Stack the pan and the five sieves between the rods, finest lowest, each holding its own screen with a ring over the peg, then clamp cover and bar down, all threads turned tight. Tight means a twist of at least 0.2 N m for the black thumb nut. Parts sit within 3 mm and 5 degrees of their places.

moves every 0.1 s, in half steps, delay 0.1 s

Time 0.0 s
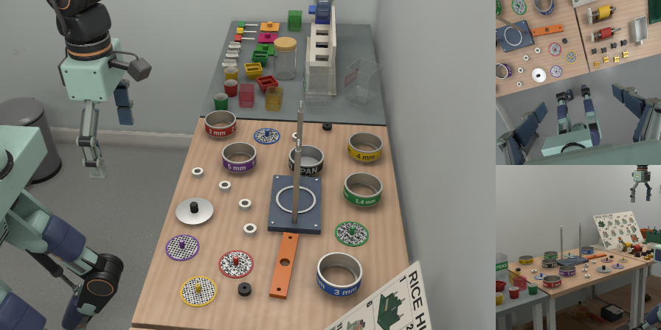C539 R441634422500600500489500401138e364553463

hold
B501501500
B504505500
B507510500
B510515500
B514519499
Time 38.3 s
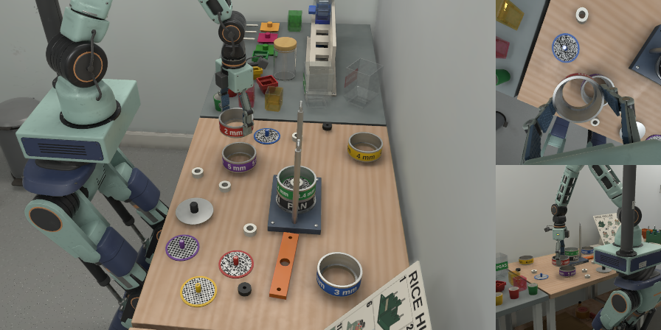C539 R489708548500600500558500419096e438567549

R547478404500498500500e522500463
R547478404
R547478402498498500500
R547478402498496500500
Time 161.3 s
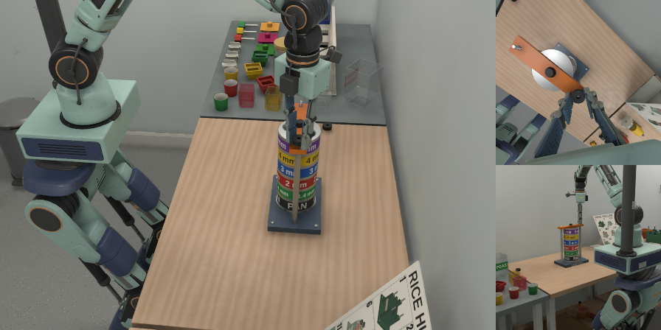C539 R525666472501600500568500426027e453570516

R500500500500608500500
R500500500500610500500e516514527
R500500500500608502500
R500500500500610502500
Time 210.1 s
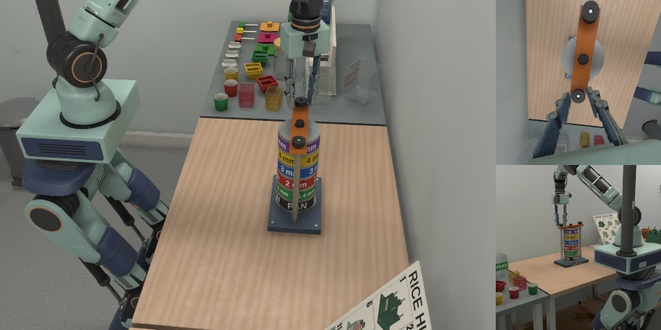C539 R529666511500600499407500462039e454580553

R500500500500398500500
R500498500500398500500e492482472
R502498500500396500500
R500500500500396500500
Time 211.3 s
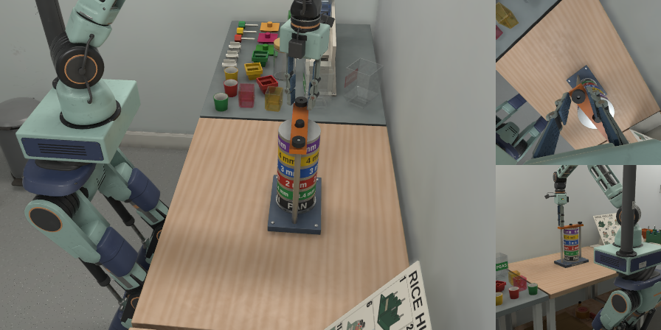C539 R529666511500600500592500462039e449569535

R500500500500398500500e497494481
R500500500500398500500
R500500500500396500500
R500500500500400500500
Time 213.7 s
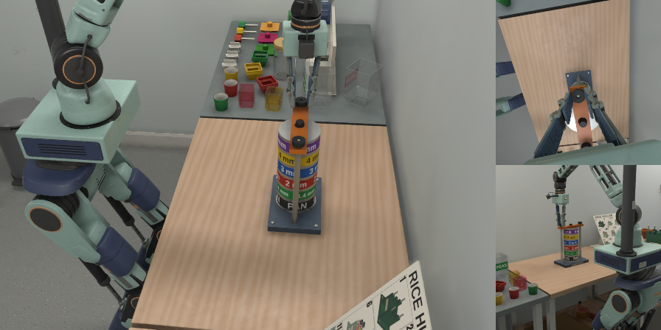C539 R529666511500600500600500491028e448568531

R500500500500606500500
R500500500500608500500e505512531
R500500500500604500500
R500500500500604500500
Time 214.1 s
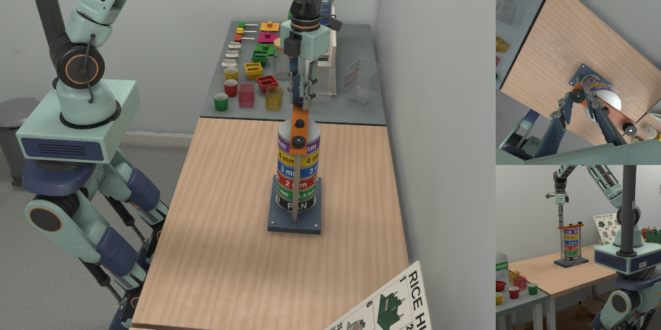C539 R529666511500600500562500422028e449570537

R500500500500604500500
R500500500500604500500e507518533
R500500500500604500500
R502500500500606500500
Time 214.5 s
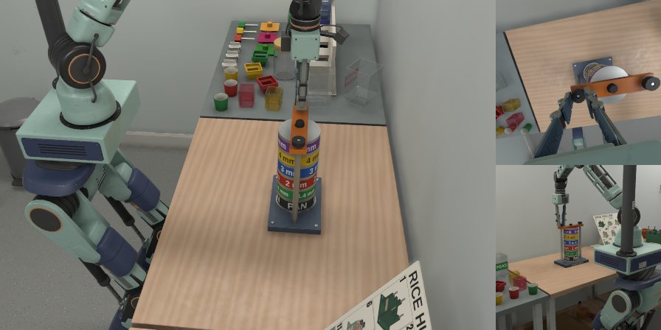C539 R529666511500600500487500401028e451573543

R500500500500606500500
R500500500500606500500e511524534
R500500500500606500500
R500500500500604502500
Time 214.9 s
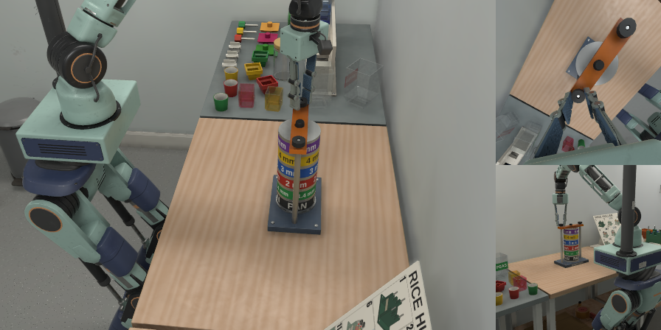C539 R529666511501600500420500440028e452577550

R500500500500604500500
R500500500500604500500e514530530
R500500500500606502500
R500500500500606502500
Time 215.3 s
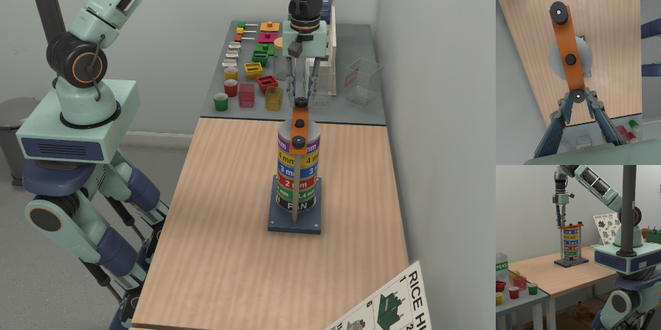C539 R529666511501600500401501516028e455583556

R500500500500606502500
R500498500500606502500e515534523
R500498500500606502500
R500498500500604502500
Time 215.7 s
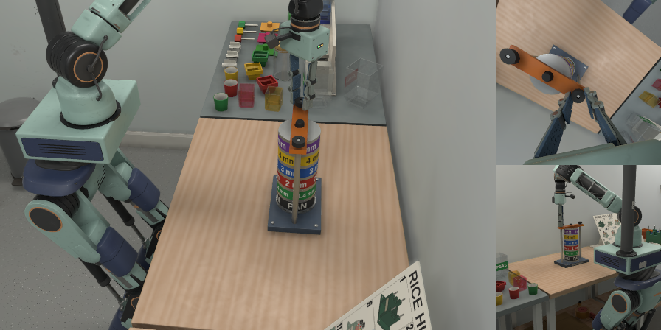C539 R529666511501600500443501582028e457590561

R500498500500604500500e513534518
R500498500500606500500
R500498500500606500500
R500498500500598500500e513528510
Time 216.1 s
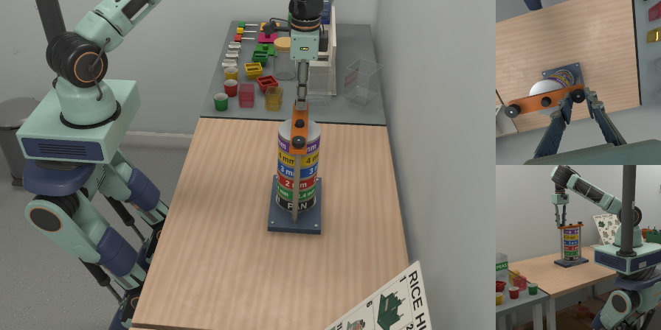C539 R529666511500600500519500598028e460597565

R500498500500562500500
R500498500500522500500
hold
hold
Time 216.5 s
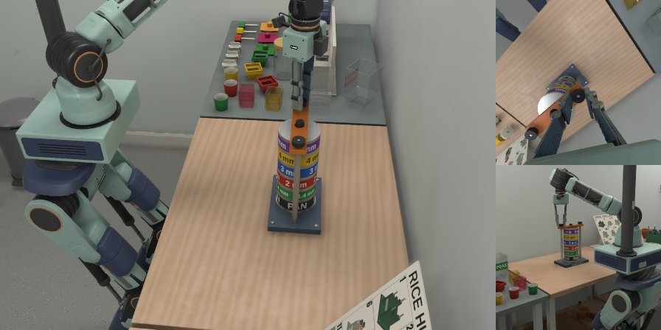C539 R529666511500600500554500584028e462601567

hold
hold
hold
R500496500
hold
hold
R500496500500500500511
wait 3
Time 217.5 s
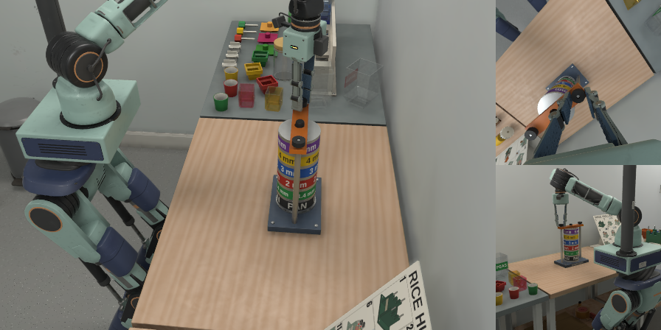C539 R529666511500600500554500584037e462601567

R500502500500476500500
R498502500500432500500
R498500500500404500500e492476489
R500498500500398500500
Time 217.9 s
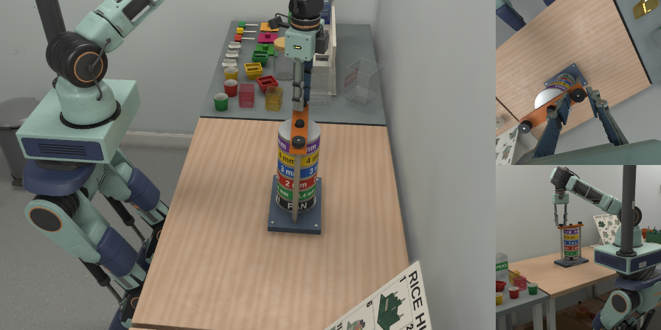C539 R529666511500600500532500595039e461598566

R500500500500394500500
R500500500500396500500e488470484
R500500500500396500500
R500500502500396500500e489472482
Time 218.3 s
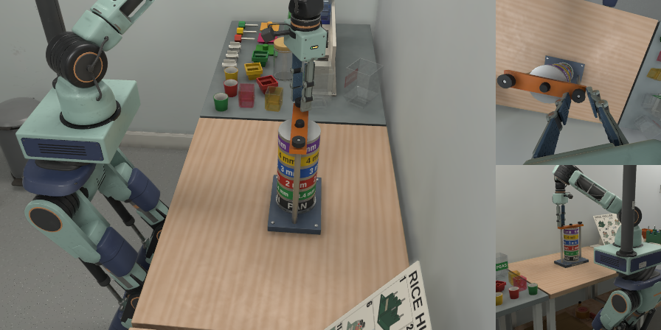C539 R529666511500600500455500589039e458592562

R500500500500392500500
R500500500500394500500
R500500500500394498500e487470478
R500500500500394498500
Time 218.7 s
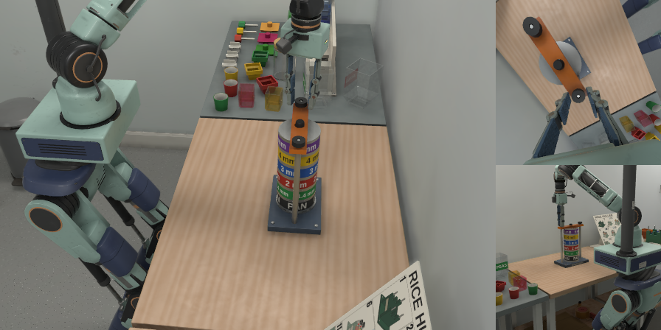C539 R529666511500600500405500530039e456585557

R500500500500394500500
R500498500500394500500e490476472
R500498500500396500500
R500500502500394500500
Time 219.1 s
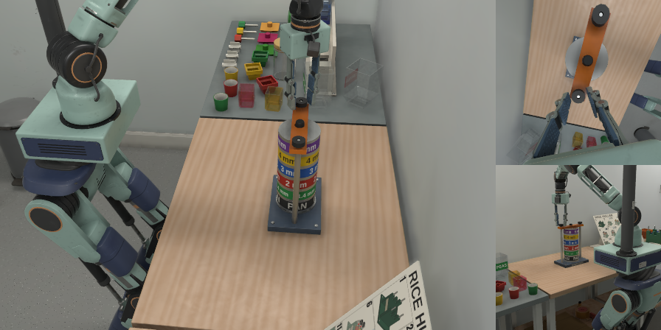C539 R529666511500600500412500452039e453579552

R500500500500394500500
R498500498500396500500e492482474
R500500500500394500500
R500500500500396500500
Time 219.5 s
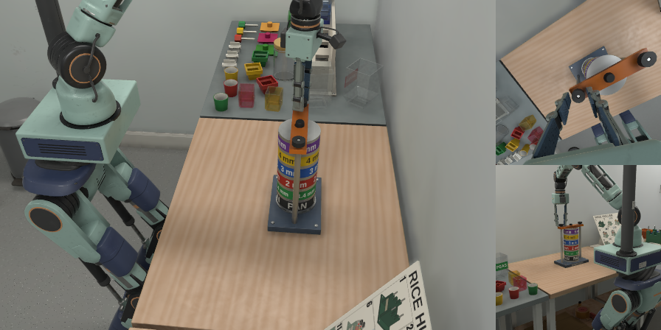C539 R529666511500600500474500403039e451574545

R500498500500396500500
R500500500500394500500e494488475
R500500500500396500500
R500500500500396500500
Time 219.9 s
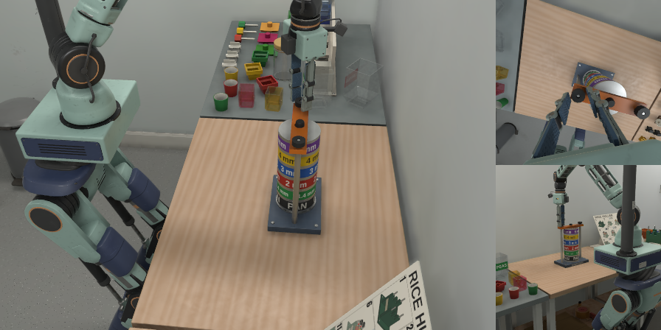C539 R529666511500600500551500414039e450571539

R500500500500396500500
R500500500500394500500e495492479
R500500500500394500500
R500500500500394500500
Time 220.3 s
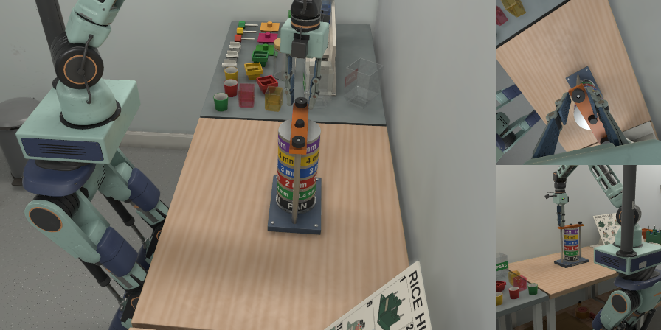C539 R529666511500600499597500476039e448569533

R500498498500394500500
R500498500500394500500e497494479
R500500502500396500500
R500500500500394500500
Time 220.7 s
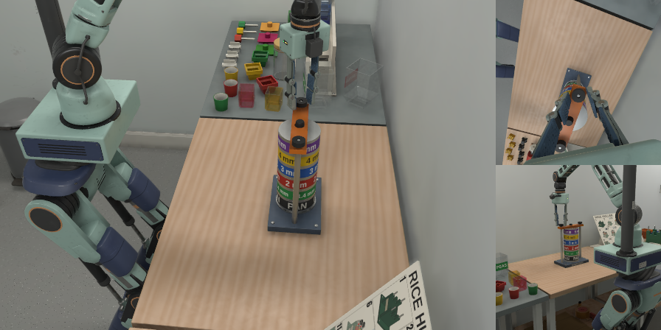C539 R529666511500600499584500554039e448567528

R500500498500418500500
R500500500502462500500
hold
R500500500500500500500
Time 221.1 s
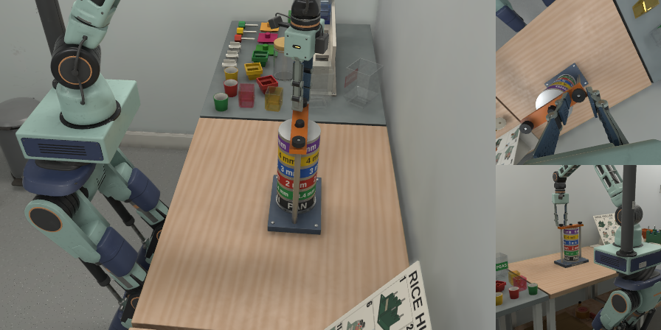C539 R529666511500600500541500591039e447566524

R500500500500502500461
hold
hold
hold
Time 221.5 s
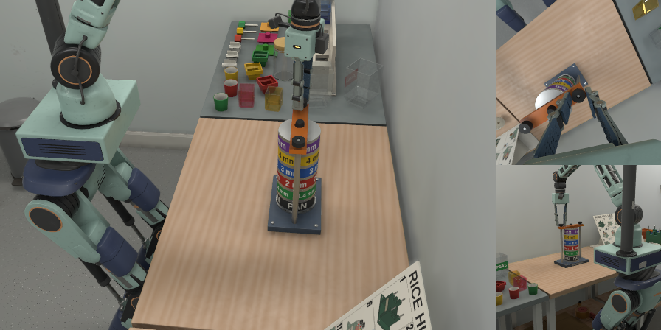C539 R529666511500600500542500591029e447566524

hold
hold
R500500500500524500500
R500500500500566500500e503504521
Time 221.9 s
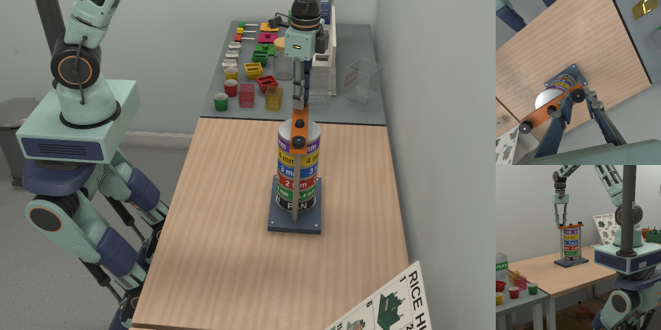C539 R529666511500600500542500591027e447566524

R500500500500594500500
R500500500498606500500
R500500500498606500500
R500500500500604500500
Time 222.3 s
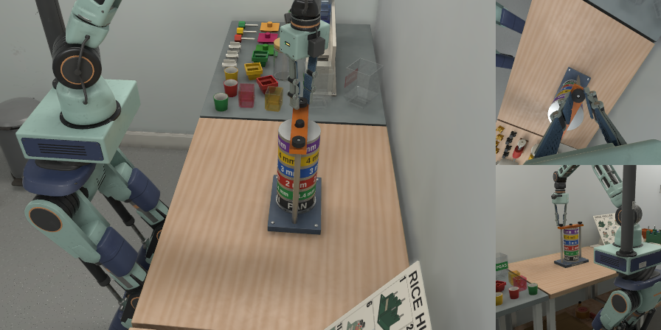C539 R529666511501600500587500549027e447567528

R500500500500606500500e506508527
R500500500500608500500
R500500500500608500500
R500500500500606500500e506512529
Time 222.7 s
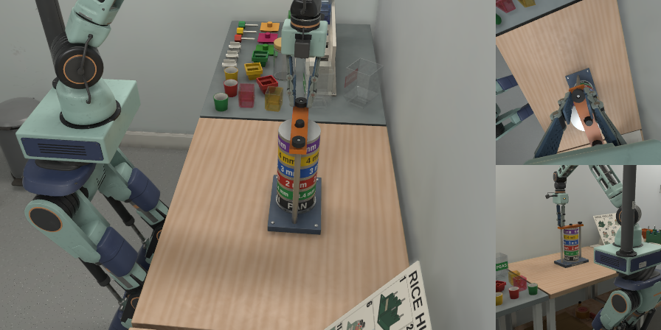C539 R529666511501600500596499472027e448568533

R500500500500604500500
R500500500500606500500
R500500500500604500500e510514530
R500500500500606500500
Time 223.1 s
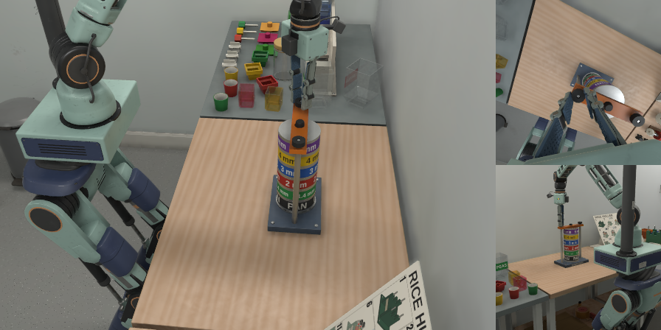C539 R529666511501600500546499411027e449571539

R500500500500606500500
R500500500500606500500e510520530
R500500500500606500500
R500500500500606500500
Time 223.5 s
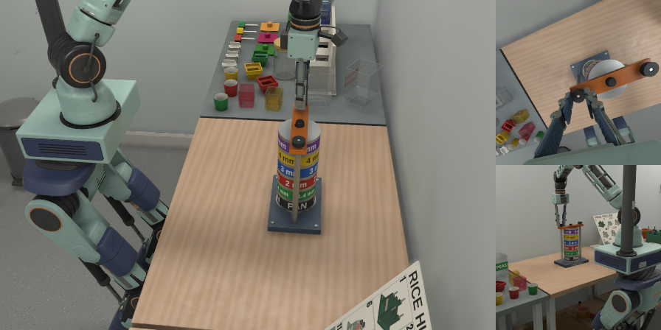C539 R529666511501600500468500405027e451574546

R500500500500604500500e511524532
R500500500500604500500
R500500500500604500500
R500500500500604500500e512528528
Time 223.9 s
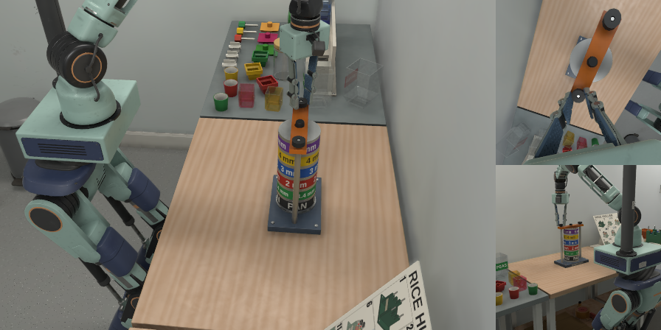C539 R529666511501600500409500458027e453579552

R500500500500606500500
R500500500500606502500
R500500500500604502500e514534526
R500500500500606500500
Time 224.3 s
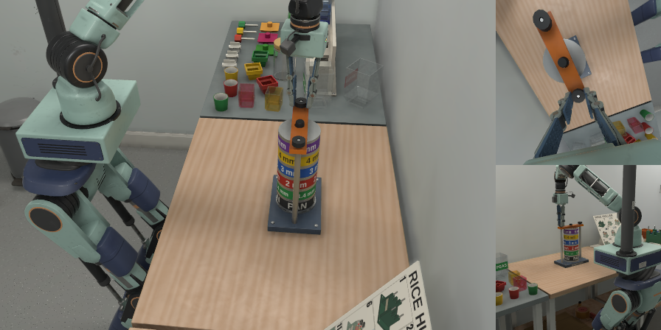C539 R529666511501600500406501535027e456585558

R500500500500606500500
R500498500500606500500e513534520
R500498500500606502500
R500498500500606502500
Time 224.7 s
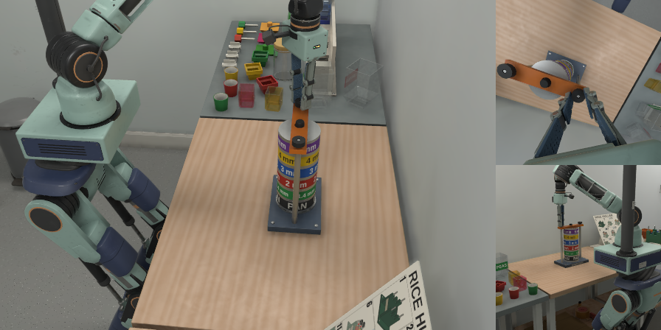C539 R529666511501600500460500592027e458592563

R500498500500604500500e512532516
R500498500500606500500
R500498500500580500500
R500498500500538500500
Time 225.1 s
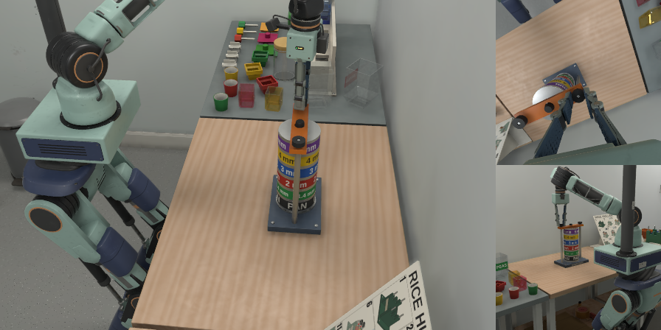C539 R529666511500600500539500592027e461599566

hold
hold
R500498500500500500512
hold
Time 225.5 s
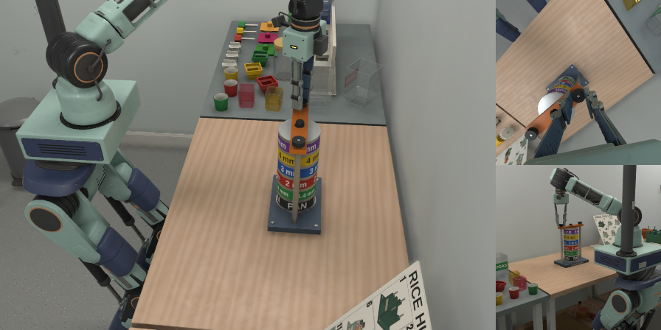C539 R529666511500600500554500584027e462600567

hold
hold
R500502500500492500500
R500500500498454500500e498492498
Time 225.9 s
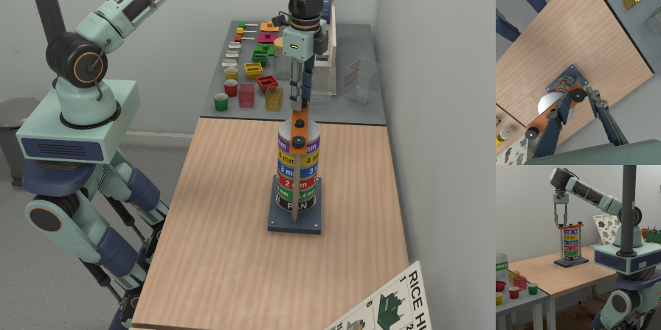C539 R529666511500600500554500584039e462600566

R500500500498416500500
R500500500500398500500
R498500500500396500500e490472484
R500500500500392500500
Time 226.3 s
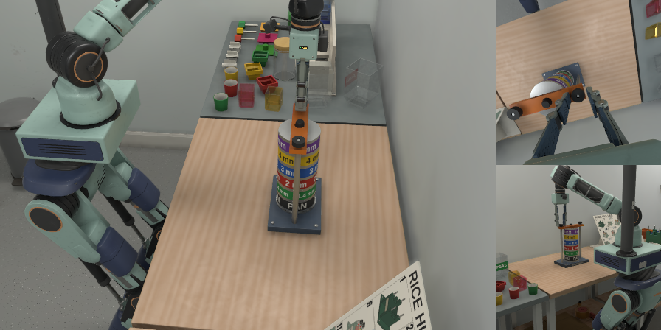C539 R529666511500600500504500600039e460596565

R500500502500392500500
R500498498500396500500e489470482
R500500498500396500500
R500500500500394500500e489470480
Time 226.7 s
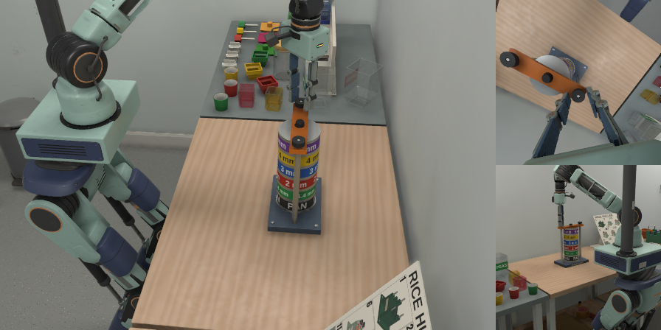C539 R529666511500600500431500572039e457589561

R500498500500396498500
R500500500500394500500
R500500500500396500500e490476474
R500500500500394500500
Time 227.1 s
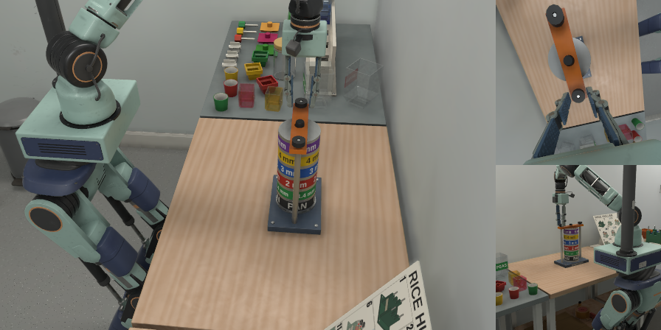C539 R529666511500600500400500501039e455582556

R498500500500394500500
R500498500500394500500e490476472
R500500500500394500500
R500500502500394500500
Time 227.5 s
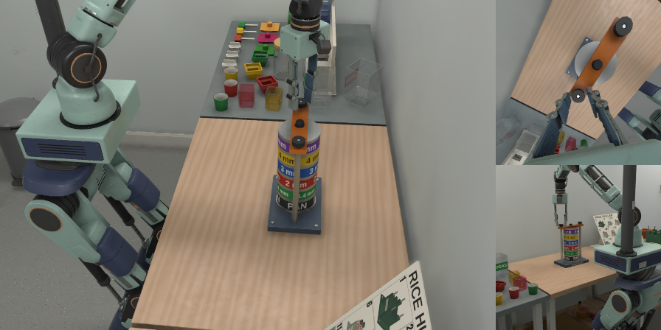C539 R529666511500600500430500429039e452577549

R500500500500394500500e492482472
R500500500500394500500
R500500500500394500500
R498498498500394500500e494486473
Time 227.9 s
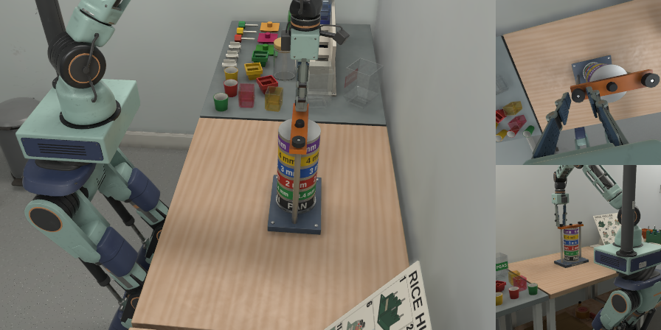C539 R529666511500600499503499400039e450573543

R500498500500394500500
R502500502500394500500
R500500500500394500500
R500500498500396500500e495492477
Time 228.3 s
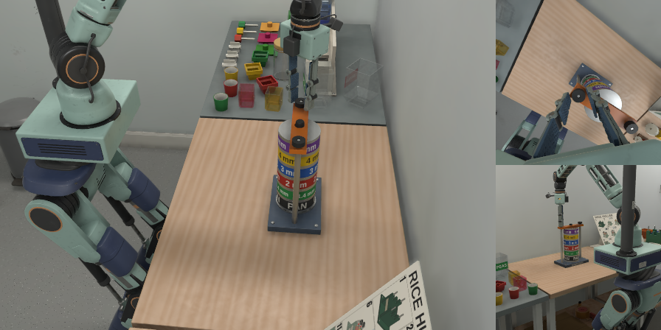C539 R529666511500600499574499433039e449570537

R500500500500396500500
R500500500500394500500
R500500500500396500500
R500500500500394500500e499496480
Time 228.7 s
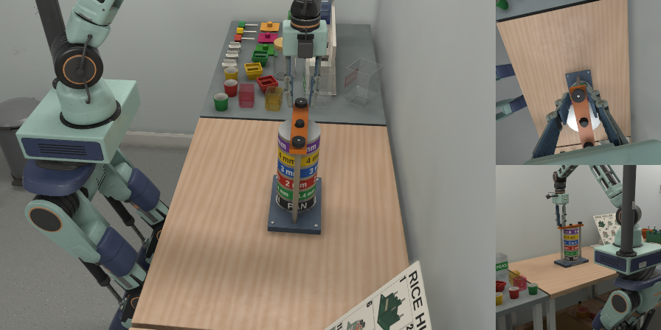C539 R529666511500600499600500507039e448568531

R500500500500396500500
R500500500500396500500
R500498500500404500500
R500500500500440500500
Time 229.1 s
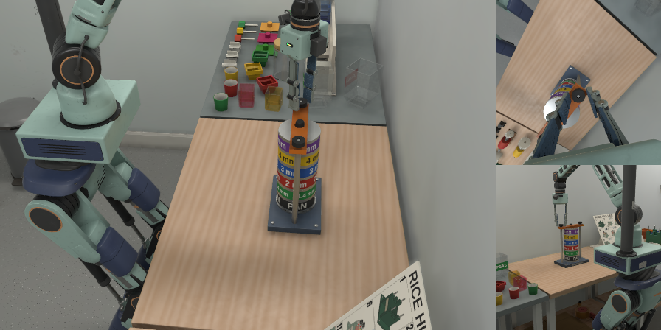C539 R529666511501600499564500577039e447567526

hold
hold
R500500502500500500461
hold
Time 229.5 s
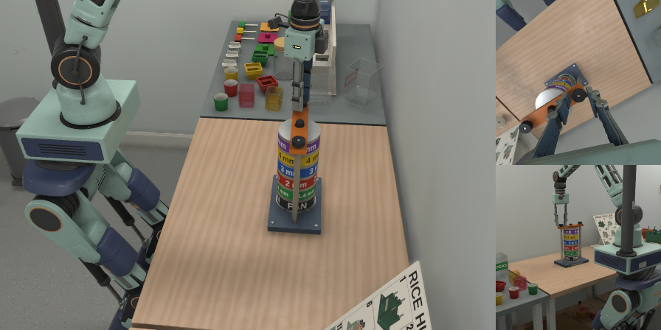C539 R529666511501600499542500591039e447566524

hold
hold
hold
hold
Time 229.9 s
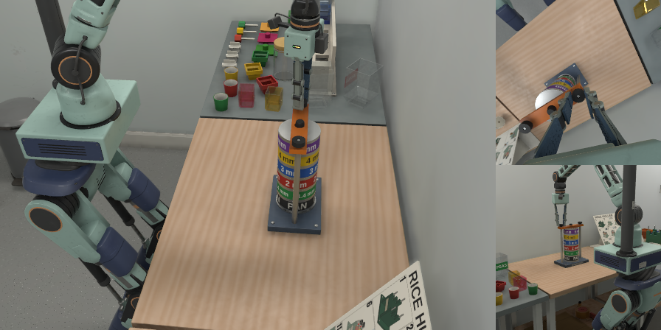C539 R529666511501600499541500591028e447566524

R500500500502508500500
R500500500502546500500e504504515
R500500500500586500500
R500500500500602500500
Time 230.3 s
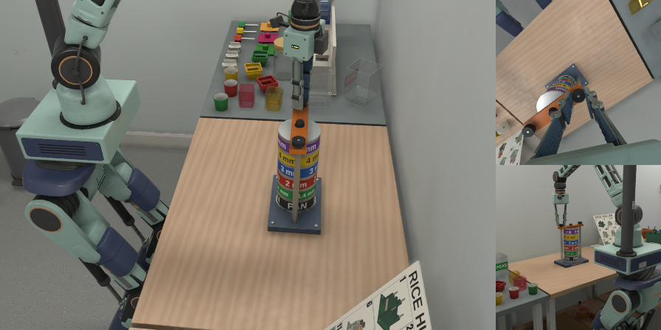C539 R529666511500600500555500584027e447567526

R500500500500608500500
R500500500500606500500
R500500500500608500500e506508529
R500500500500608500500
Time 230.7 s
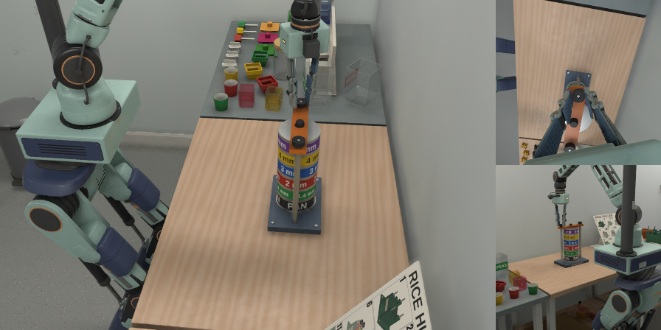C539 R529666511500600500598500520027e448567530

R500500500500610500500
R500500500500610500500
R500500500500606500500e508512530
R500500500500608500500
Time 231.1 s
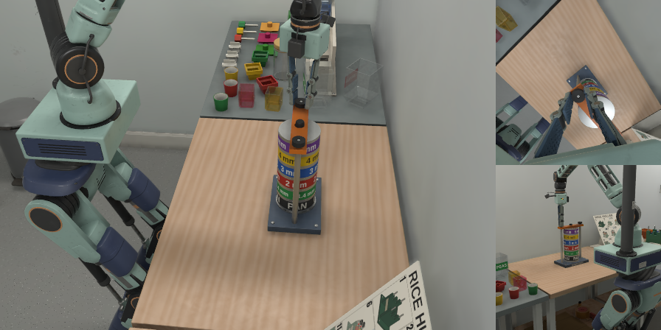C539 R529666511501600500581500442027e449569535

R500500500500606502500
R500498500500606502500e509516532
R498498500500608500500
R498498500500608500500
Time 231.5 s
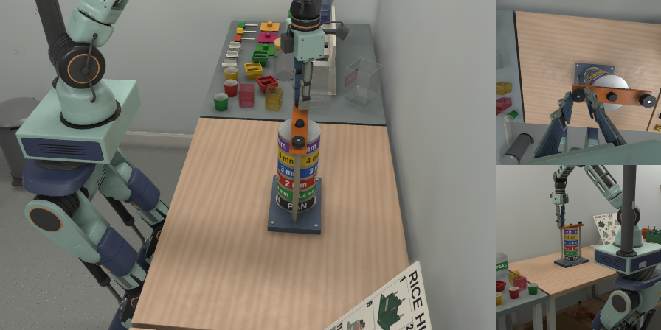C539 R529666511500600500514500401027e450572542

R498500500500606500500e509522532
R498498500500606500500
R500498500500608500500
R500498500500608500500e511526532
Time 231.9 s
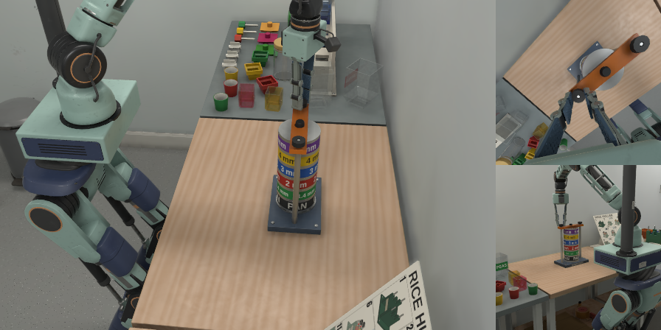C539 R529666511501600500437500422027e452577549

R500498500500608500500
R500498500500610502500
R500498500500610500500e514532528
R500500500500614500500
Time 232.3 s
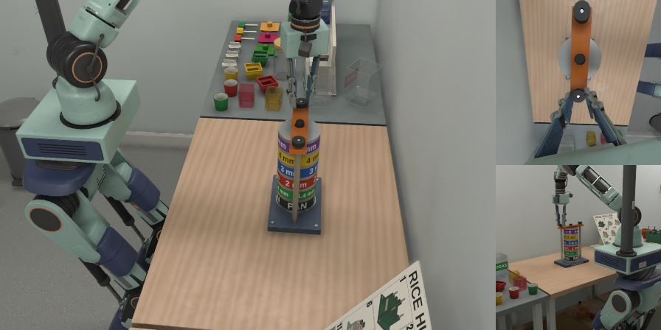C539 R529666511500600500400500490028e455582555

R500500502500612500500
R500500500500612502500e514534524
R500500498500602502500
R500500500500564500500
